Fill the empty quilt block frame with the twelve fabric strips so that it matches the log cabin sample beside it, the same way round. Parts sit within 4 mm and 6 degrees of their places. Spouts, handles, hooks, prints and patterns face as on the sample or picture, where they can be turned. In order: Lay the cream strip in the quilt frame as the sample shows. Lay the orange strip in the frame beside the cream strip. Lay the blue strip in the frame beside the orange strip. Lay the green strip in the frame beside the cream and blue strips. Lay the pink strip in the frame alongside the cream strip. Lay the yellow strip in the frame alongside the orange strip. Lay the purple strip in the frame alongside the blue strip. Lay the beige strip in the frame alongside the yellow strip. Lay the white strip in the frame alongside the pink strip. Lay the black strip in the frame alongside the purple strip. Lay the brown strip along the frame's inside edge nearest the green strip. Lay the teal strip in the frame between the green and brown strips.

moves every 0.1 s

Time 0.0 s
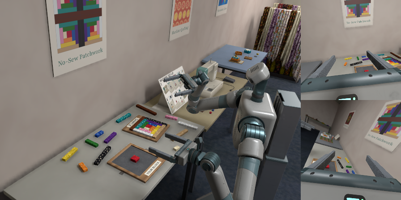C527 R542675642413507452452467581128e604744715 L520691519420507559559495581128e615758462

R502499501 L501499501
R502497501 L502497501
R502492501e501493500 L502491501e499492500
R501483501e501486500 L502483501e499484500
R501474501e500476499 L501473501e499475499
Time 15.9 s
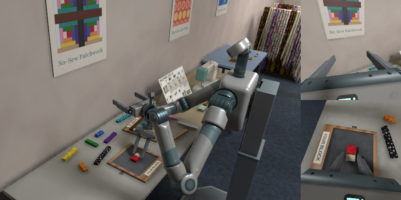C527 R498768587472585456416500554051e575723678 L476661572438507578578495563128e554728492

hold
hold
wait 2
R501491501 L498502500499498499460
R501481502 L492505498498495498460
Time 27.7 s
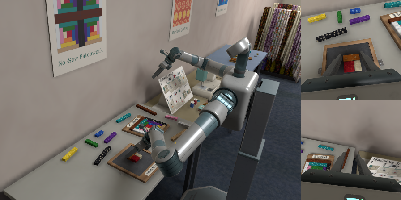C527 R524699742451582529550500586045e624675764 L487765590450580533555500584076e532694486

L481471521501500501512
L468473534e477511531
L458477544
L451482551
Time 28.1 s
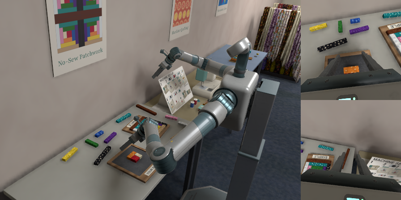C527 R524699742451582529550500586045e624675764 L477757600449579533555500584088e526696492

L449486554
L448489555
L448491554501499501500e472516561
L448493555
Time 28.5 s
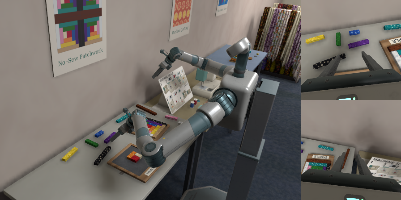C527 R524699742451582529550500586045e624675764 L459754617449579533554500584088e517702510

L448496554
L448499555
L448502554
L450504552
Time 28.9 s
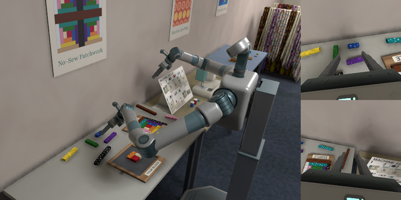C527 R524699742451582529550500586045e624675764 L442754634449579533554500584088e509705530

L454508547
L462512539501500502500
L472516529
L483518517
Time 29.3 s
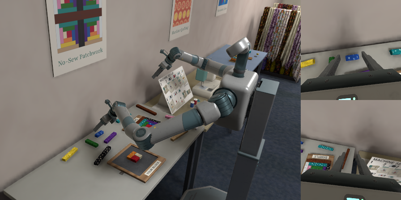C527 R524699743451582529550500586045e624675764 L430758646448579534554500584088e506707547

L492518508
L497515501
L500511500
hold
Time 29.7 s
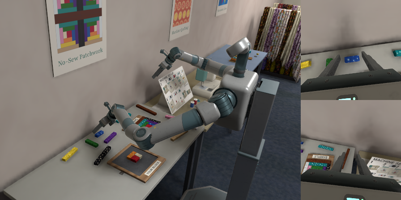C527 R524699742451582529550500586045e624675764 L428763647448578534554500584088e506709550

hold
L501500499
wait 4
L500499499
hold
hold
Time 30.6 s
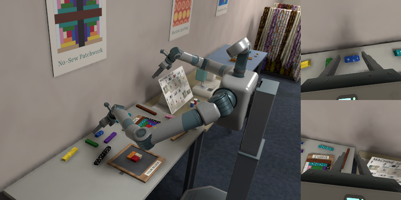C527 R524699742451582529550500586045e624675764 L428763647448578534554500584088e507709550

L501499499
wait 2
L501505500
L501511500499499500500e500502507
L502515500
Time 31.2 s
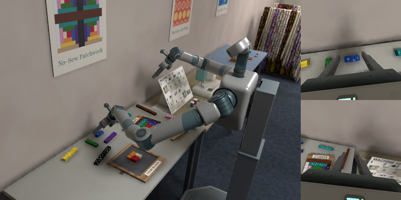C527 R524699742451582529550500586045e624675764 L428765647448578534554500584088e507710550

L502515500
L501511500
L501507500
L501503500
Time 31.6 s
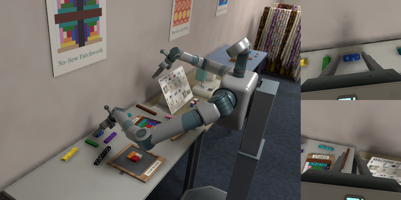C527 R524699742451582529550500586045e624675764 L428769647447579533553500585088e507711551

hold
hold
L501499500500500500478
hold
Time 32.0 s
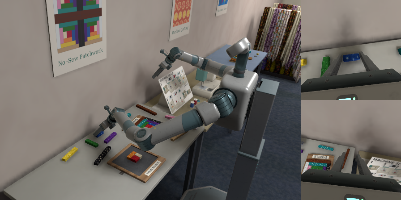C527 R524699742451582529550500586045e624675764 L429770647447579533553501585073e507711552

hold
L501499499500500500495
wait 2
L501490499
L502481498500499500500
L507472490500496500500
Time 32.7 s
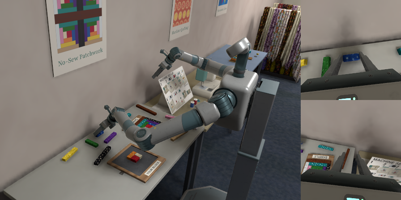C527 R524699742451582529550500586045e624675764 L429768647447579533553501585069e507710551

L514469480500491500500
L521471469500485500500
L526476462500479500500
L528482458500475500500
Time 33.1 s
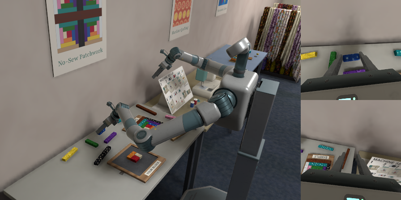C527 R524699742451582529550500586045e624675764 L434759640444579526542500591069e507709545

L529486457500473500500
R501499500 L529489457500473500500
L529491458500473500500
L529492458499473500500e503503495
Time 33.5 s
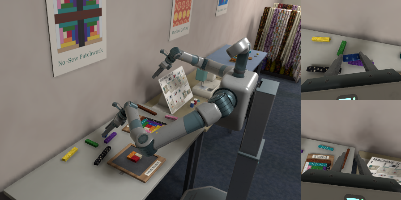C527 R524699742451582529550500586045e624675764 L443755627439578509515500599069e509712540

L530493458499472500500e498494495
L530493458499472500500e493485495
L530494458500472500500e491480494
L531495458500472499500e490478495
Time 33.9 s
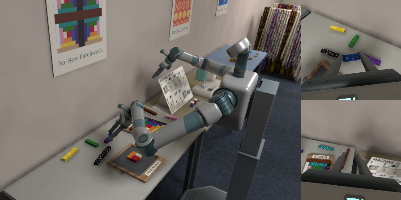C527 R524699742451582529550500586045e624675764 L452753614438578491485500599069e509709537

L531496457500472499500e490477495
L532497457499473499500e491478496
L532497457499473499500e491478496
L533497457499473499500e492479496
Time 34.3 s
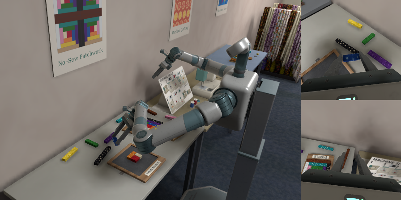C527 R524699742451582529550500586045e624675764 L462752602444579474457500590069e506702534

L533499457499472499500e491474495
L534500457499472499500e489466495
L535501456499472500500e488460493
L536502456500473500500e491464491
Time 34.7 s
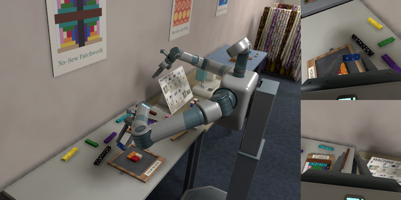C527 R524699742451582529550500586045e624675764 L471752590453579460436500577069e503692532

L535505456500475499500e495472489
L531509461500480499500e498480488
L526514468499486499500e499486491
L518517479499492499500e499492496
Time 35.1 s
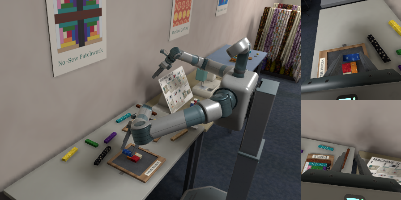C527 R524699742451582529550500586045e624675764 L483755576465579449418500557069e502685527

L510518489e499497501
L504515496e499500503
L502510499e499501503
L501506500
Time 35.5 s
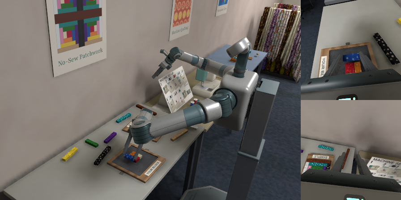C527 R524699743451582529550500586045e624675764 L485760574467579448416501554069e502684528

hold
L501500500
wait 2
L501502500
L501505501501500501500
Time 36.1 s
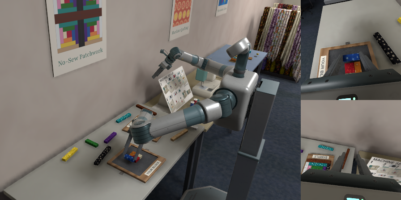C527 R524699742451582529550500586045e624675764 L485761574467579448416501554069e502684528

L501511501
L501514501
L501514500
L502511501
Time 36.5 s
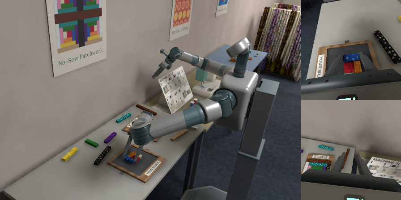C527 R524699742451582529550500586045e624675764 L485765574467579448416500554069e502686528

L502507501
L502504501
hold
hold
